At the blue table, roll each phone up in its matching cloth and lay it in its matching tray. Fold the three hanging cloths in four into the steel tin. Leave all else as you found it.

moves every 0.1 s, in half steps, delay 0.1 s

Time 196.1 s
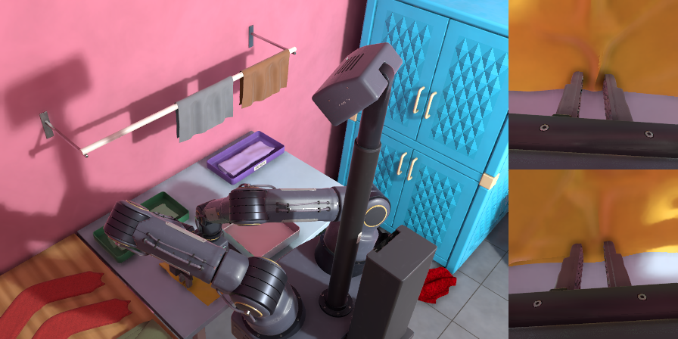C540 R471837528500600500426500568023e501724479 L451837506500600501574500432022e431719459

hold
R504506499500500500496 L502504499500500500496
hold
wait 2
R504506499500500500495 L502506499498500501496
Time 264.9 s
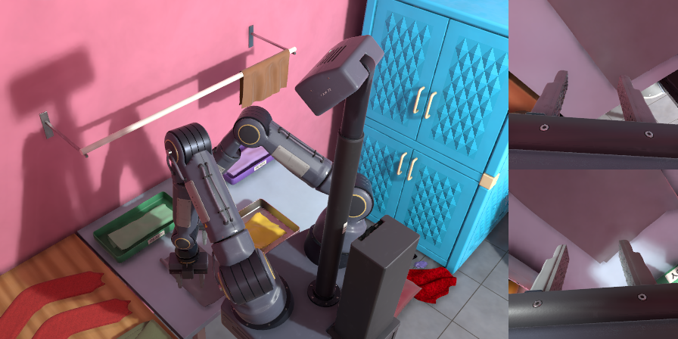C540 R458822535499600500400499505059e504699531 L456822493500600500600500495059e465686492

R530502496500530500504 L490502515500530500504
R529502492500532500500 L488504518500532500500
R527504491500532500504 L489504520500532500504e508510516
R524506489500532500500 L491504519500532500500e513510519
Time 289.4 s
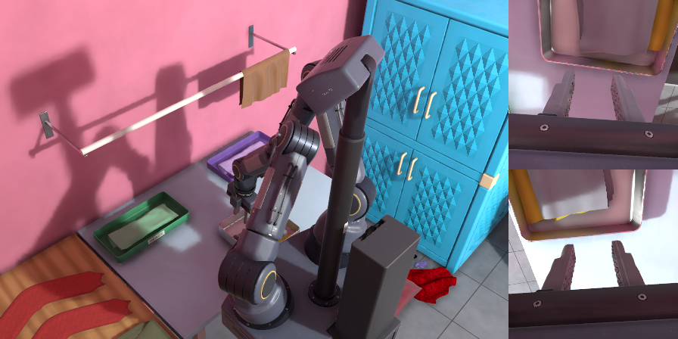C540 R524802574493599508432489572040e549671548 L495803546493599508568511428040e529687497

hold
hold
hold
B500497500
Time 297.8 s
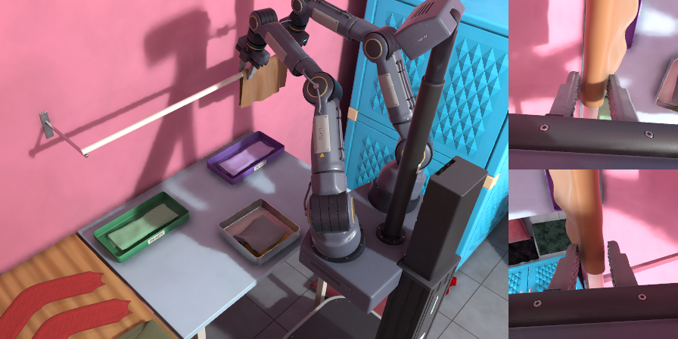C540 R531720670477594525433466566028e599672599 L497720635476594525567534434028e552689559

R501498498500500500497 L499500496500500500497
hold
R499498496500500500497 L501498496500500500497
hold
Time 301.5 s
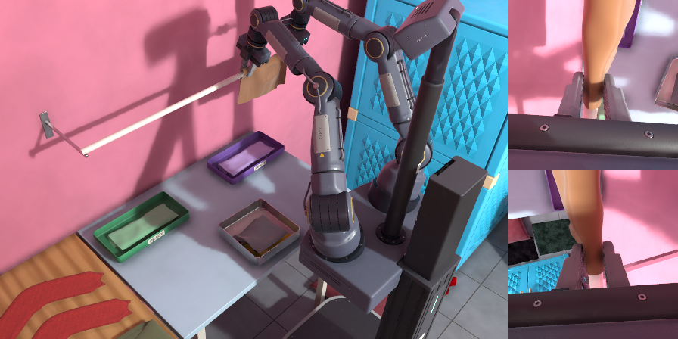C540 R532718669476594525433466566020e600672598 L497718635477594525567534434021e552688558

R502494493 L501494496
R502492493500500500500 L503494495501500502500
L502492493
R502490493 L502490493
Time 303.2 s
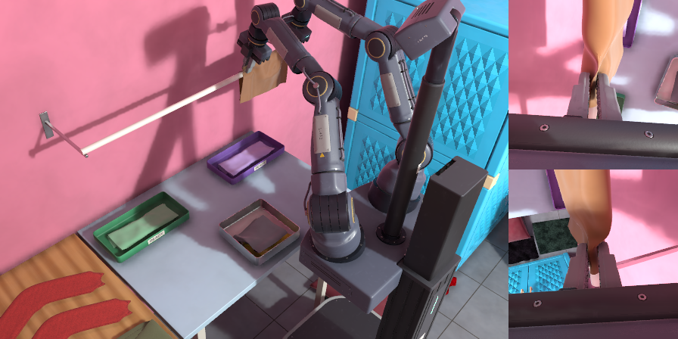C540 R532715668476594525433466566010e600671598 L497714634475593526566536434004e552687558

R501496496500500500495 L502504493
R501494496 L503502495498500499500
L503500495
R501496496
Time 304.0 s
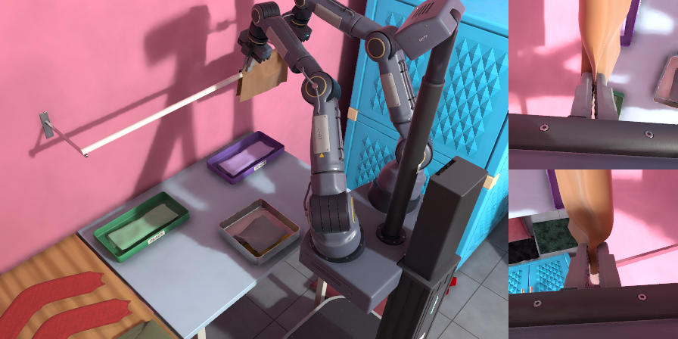C540 R533714668477594524433466566010e600671598 L498714634476594525567534434003e551688558

R501494496 L503496495
hold
hold
hold
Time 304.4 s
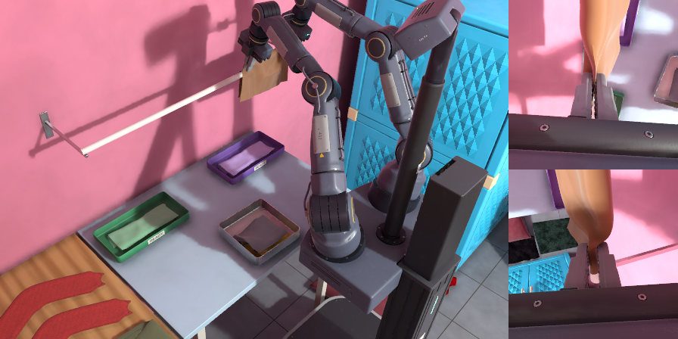C540 R533713668476594525433466566010e600671598 L498713634476594525567534434003e551688558

hold
hold
hold
hold
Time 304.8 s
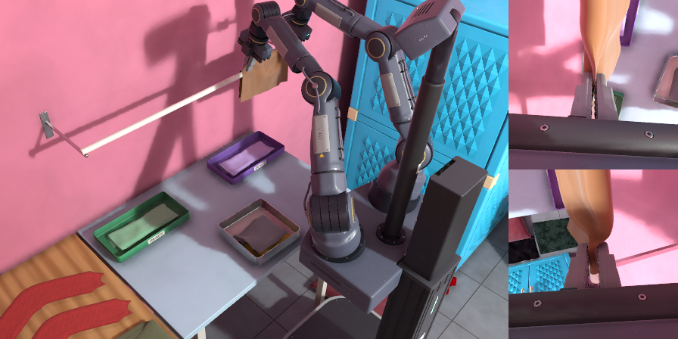C540 R533713668477594524433466566010e600671598 L498713634476594524567534434003e551688558

hold
hold
hold
hold
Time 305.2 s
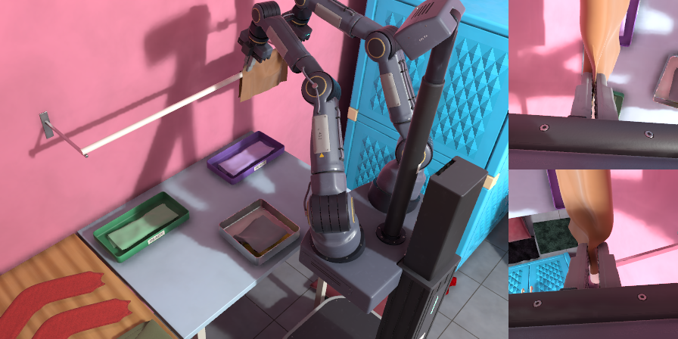C540 R533713668477594524433466566010e600671598 L498713634476594524567534434003e551688558

hold
R501494496502500501500 L501492496
R503486495 L502486493502500501500
R506474492503500503500 L506476490503500503500
R510466489503500505500 L509466487503500503500
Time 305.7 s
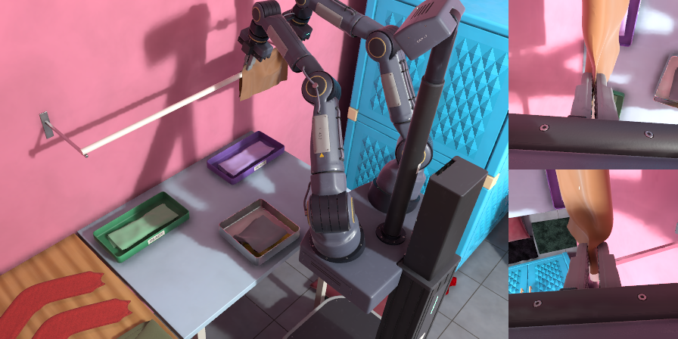C540 R533711668475593526434464566010e602670597 L499711633475593526566536434003e552687557

R515460486503500505500 L512460482503500503500
R518460481503500503500 L515460479503500503500
R521460476 L521460476503500503500
R524464473 L521464472
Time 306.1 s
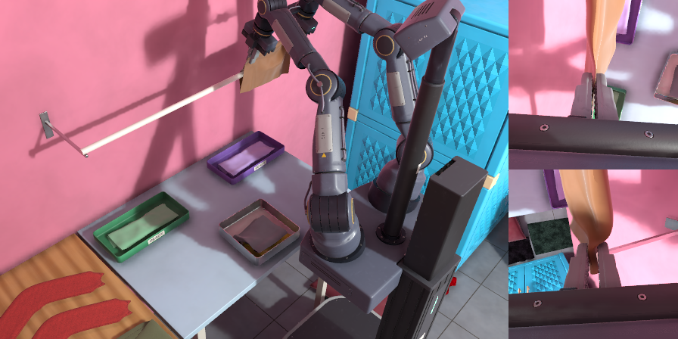C540 R537702664473592528435461565010e607667594 L502702630473592527565539435003e555683553

R528468466 L528466466
R534468458 L532468458
R540468448499502498500 L539470450498502499500
R543470445497504497500 L539472446
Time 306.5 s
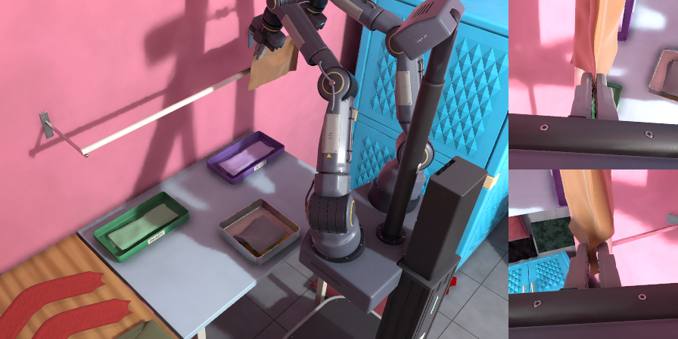C540 R544696656473592528435461565010e615663589 L509696622473592527565538434003e563677547

R543474443497504497500 L539474444497504497500
R542480441497504497500 L538480447495504497500
R537488445495504497500 L531488453495504497500e521478463
R530498451495506495500 L523498461495506495500
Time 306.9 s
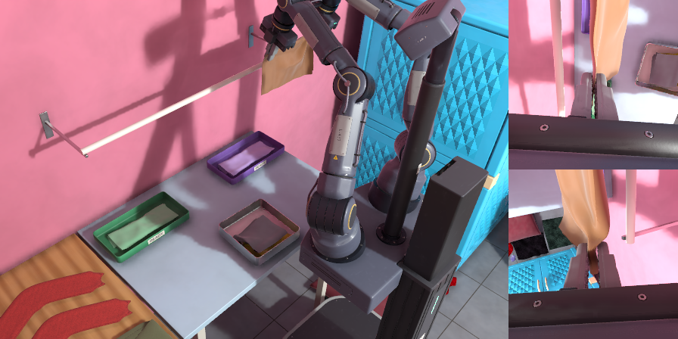C540 R553692644476593526436464569010e627661584 L517692611476594526564535432003e570672538

R525512452494512493500 L512512468495512495500
R524526450492516494500 L505526472495518495500
R525540446490522494500 L502540475492522494500e514498490
R524552442490528492500 L499552480490528494500e511502501
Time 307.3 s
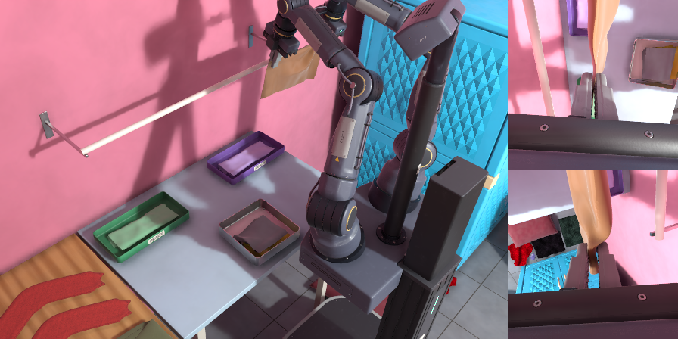C540 R558697634483596523444471578007e634660582 L518697605483596524556529423003e573669533

R520562441487532491500 L494560485491532496500e502502499
R517568438486534493500 L489566489493532496500
R514568436486534493500 L489568490493532496500
R513566439486532495500 L492568492493534496500
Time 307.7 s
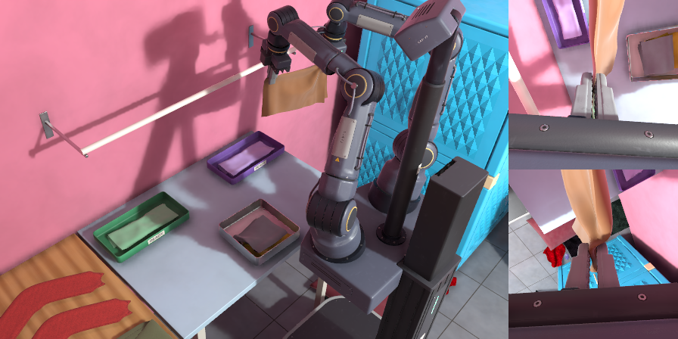C540 R562712621493598517464482591007e638660581 L516711603492597521537522410003e572670533

R509566442487532497500 L492566494493532498500
R507562447489530497500 L493560496494530500500
R505562447491528496500e494496491 L495562495496530499500
R501562448489528499500e491496490 L495562497498528499500
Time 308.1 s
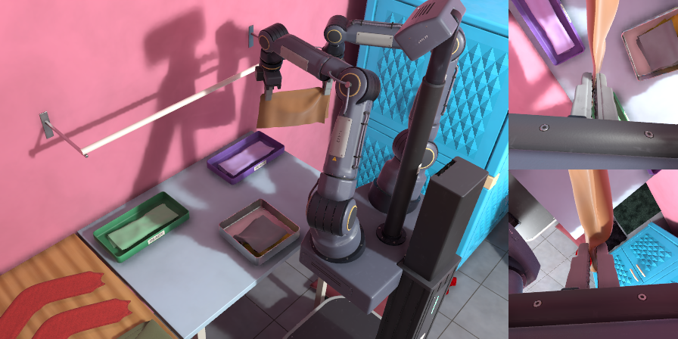C540 R563726610499600510485490598007e638660580 L515726603498598517514517403003e569670535

R498564447490530501500 L495564497498530501500
R499566449490530501500 L496566499496530501500
R495566450492530500500 L498566501496530501500
R493568450492530500500 L498566501498530501500
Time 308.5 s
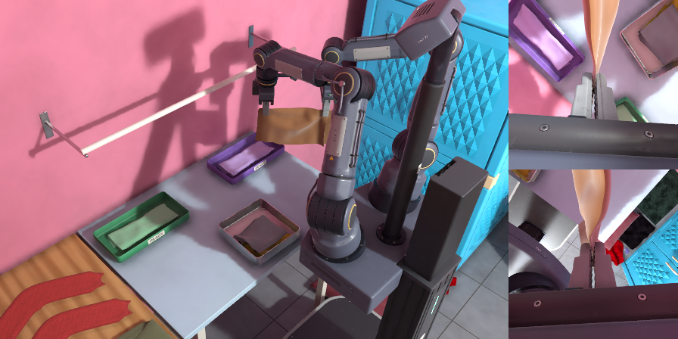C540 R563741599500600503508497600003e635660579 L514741603501599515492515401003e567671538

R491568451490530503500 L498568501498528501500
R490568453490528503500 L500568500498528501500
R490570455492528502500 L502570501498528501500
R489566457493528504500 L502566501500528500500
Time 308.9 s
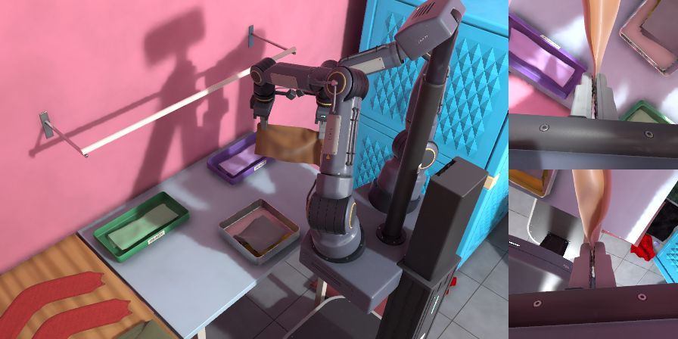C540 R560757589499600496530504595003e627659577 L514756604504599512470513405003e563674543

R487566460493526504500 L502566501500526500500
R486566464493526504500 L505566503498524501500
R487568466493526504500e442504484 L505568505498526501500
R487566468493524504500 L507568504499526502500
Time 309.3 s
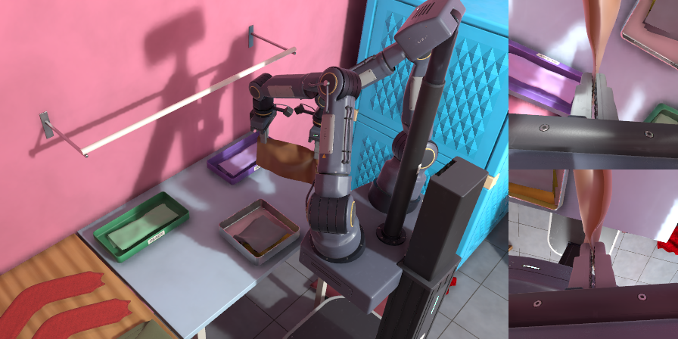C540 R557772581496600492548510587003e616660574 L514771605506599510452512413003e560678548

R485566469495522505500 L507566502499524502500
R486566471495522505500 L509566502498522501500
R487566473493522506500 L507566502498520501500
R485566475495522505500 L507564504501520502500
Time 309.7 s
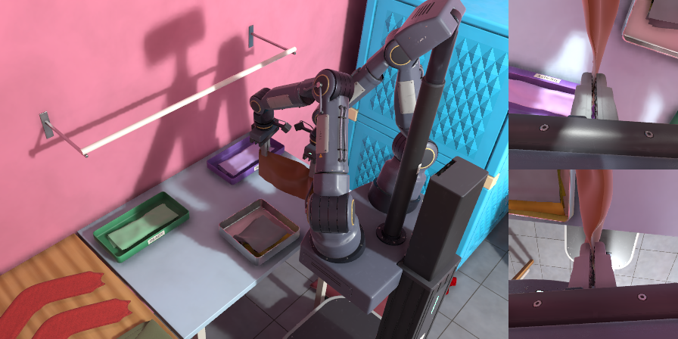C540 R554787575491599489562515577003e602663573 L516786606507600507438510422003e557684555

R486558479495518503500 L509558504501520502500
R489548482497516503500 L508550500500516500500
R493534489497512505500 L506536500500510500500
R496520493499506502500 L502518501501506502500
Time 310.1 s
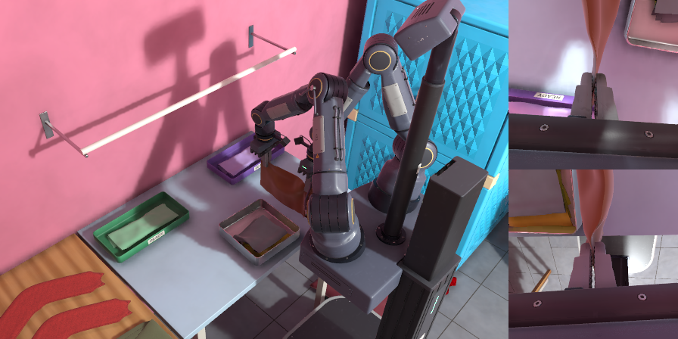C540 R551798572487598487571518569003e591668576 L517797607507600506429509430003e555689559

R499508496 L502506499
L501502498
hold
hold
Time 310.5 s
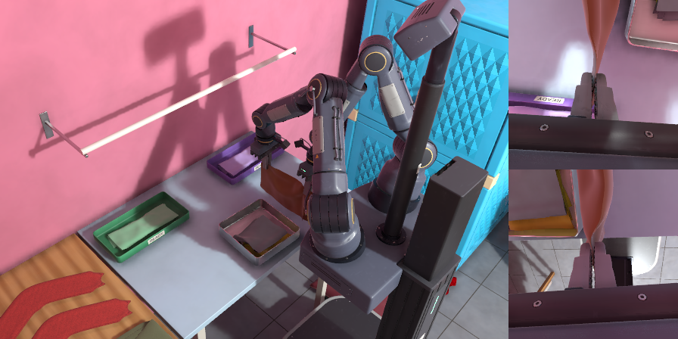C540 R551799572486598487571519568003e589669576 L517799607506600506428509431003e555690559

hold
hold
hold
R500500500
hold
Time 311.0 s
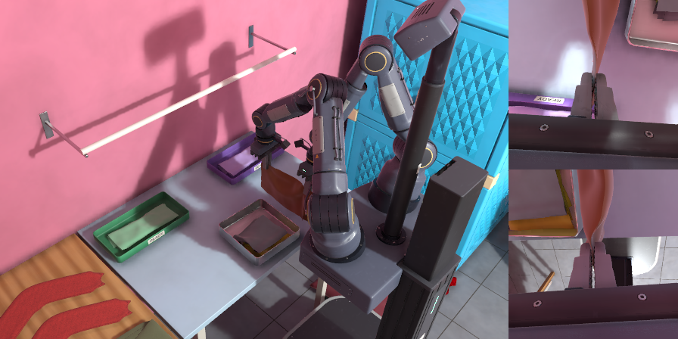C540 R551799572486598487571519568003e589669576 L517799607506600506428509431003e555690559

hold
hold
hold
R504502499499500502500 L502500501
R507506502 L505504505
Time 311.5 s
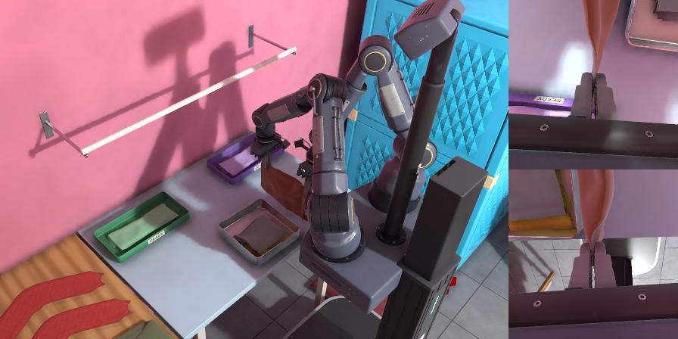C540 R551799572486598487571519568003e589669577 L517799607506600506428509431003e555690560

R512510507499500502500 L511512510498500501500
R517516510497500503500 L516518512
R522522513495500505500 L521524517499502502500
R523526517495502505500 L522526521499502502500
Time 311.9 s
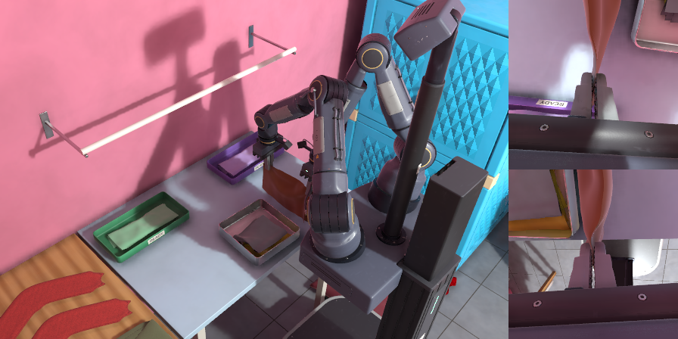C540 R554803574483597485570523567003e589672586 L520802610505600505428507431003e557693562

R525526518495502505500 L524528521497500503500
R524526519495500505500 L524526521497500505500
R526528520495500505500 L526526520497500505500
R524528521495500505500 L524528521495500505500
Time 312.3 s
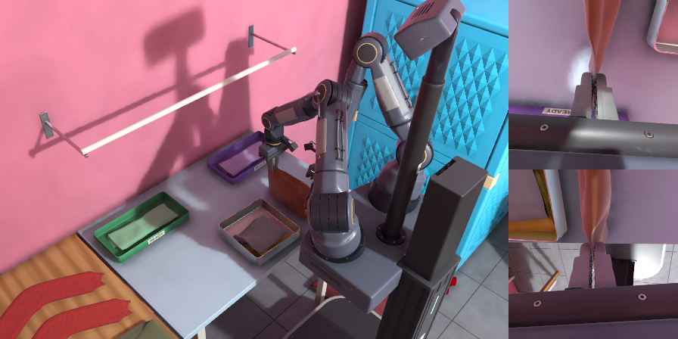C540 R560809579479596481570528566003e591678601 L525809615502600502427503431003e562700566

R524528521495500503500 L524530521495500505500
R527530522497500503500 L525530522495500505500
R526530520497500505500 L525528522494500508500
R526530520497500505500 L524530521494500508500
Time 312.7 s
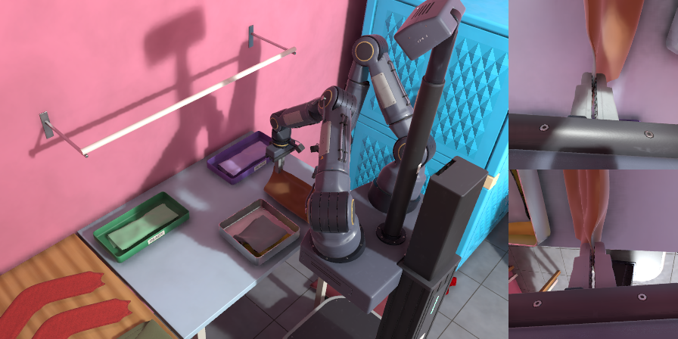C540 R565816584476595478569532565003e596686616 L531816620498600498427497431003e568709570

R525530522497500503500 L524530521494500508500
R522528521497500503500 L524528519494500508500
R524528519497500503500 L524526519494500508500
R524526519497500503500 L522524519494500508500e524558512
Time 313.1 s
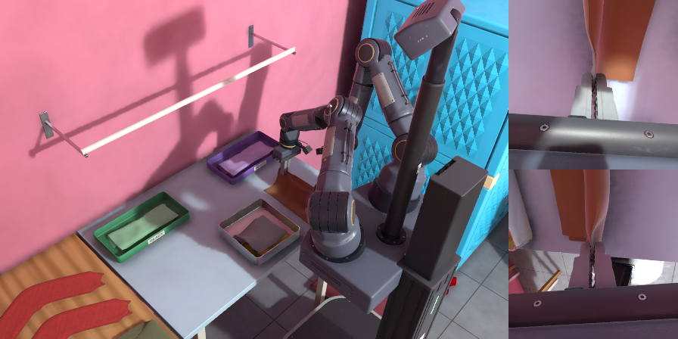C540 R570822589474593475568536564003e602695627 L536822625492599492428489432003e573719573

R522524519499500502500 L522524519494500508500
R519524518499500502500 L523526517494500508500
R519524518499500502500 L521524515492500508500
R521524517499500502500 L519522516492500508500
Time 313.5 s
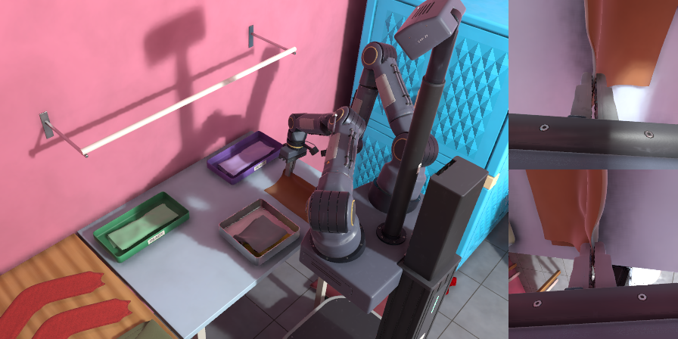C540 R575828593472592474567538564003e610702634 L541828629485598487429480433003e576731575

R519522516499500502500 L519522516493500506500
R518522514499500502500 L519522516493500506500
R518518512 L514518515494500508500
R515514510498500501500 L513514511494500508500
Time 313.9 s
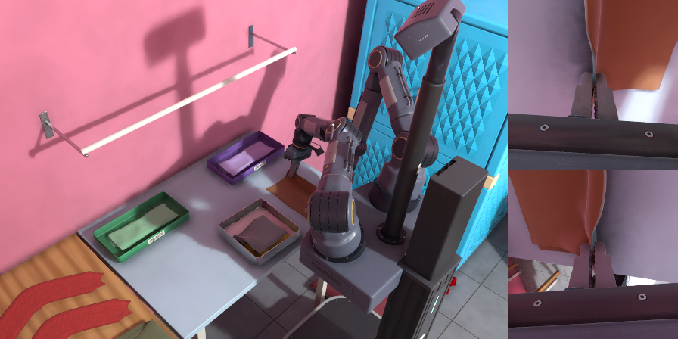C540 R579833597470592473566540563003e616708639 L545833634480596481430473434003e574742576

R510510508 L510510506495500505500
R505506503 L506506500
L501502498
R500500500 L501500498500500500500
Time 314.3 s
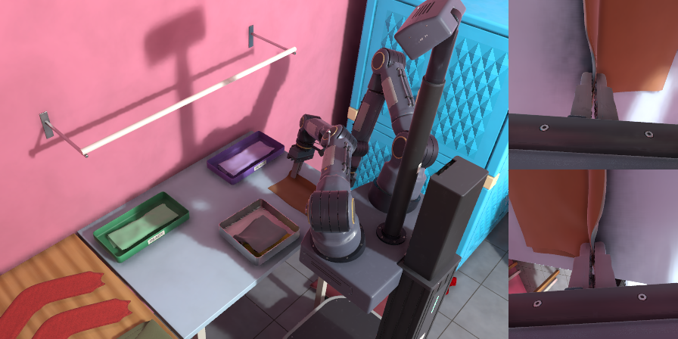C540 R580835598471591472566541563003e619710640 L546834635478595479431469435003e573747576

hold
hold
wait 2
R499498498501500502513 L499498498500500500513
hold
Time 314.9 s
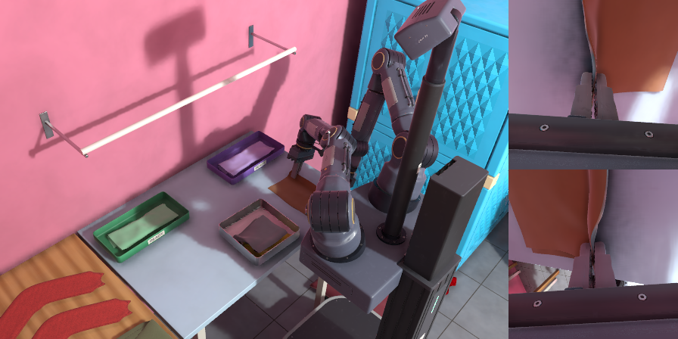C540 R580835599470591472566541563003e619710640 L546834635478595479431469435003e572748576

R501498498500500500500
hold
hold
R499500496
